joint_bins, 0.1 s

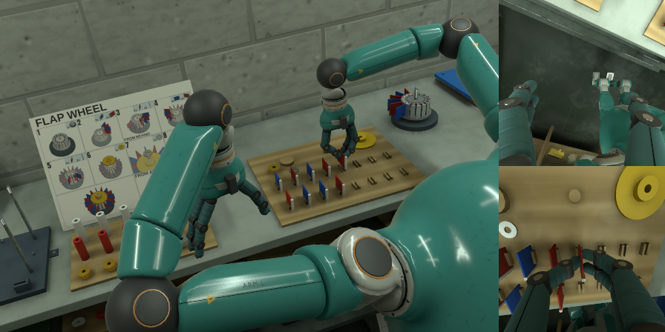R joints 136 61 -95 101 -70 86 -6, 500 -131 61, -2 -8 -100, -31 -95 8, 0, tips 0 -9 145, 12 6 146, -12 7 146. L joints 150 109 -78 127 -51 112 -32, 311 319 208, 0 0 -100, 0 -100 0, 126, tips 0 75 145, 12 -74 147, -12 -74 147. Torso joints 365. Base. Camera -270 594 777, 71 -41 -57, -57 -81 -13

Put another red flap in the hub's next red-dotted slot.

134 132 127 125 133 133 126 0 128 128 128 128 128 128 128 128 128 128 128 128 128 128 128 128 255 128 128 128 128 128 128 128 128 128 129 128 128 128
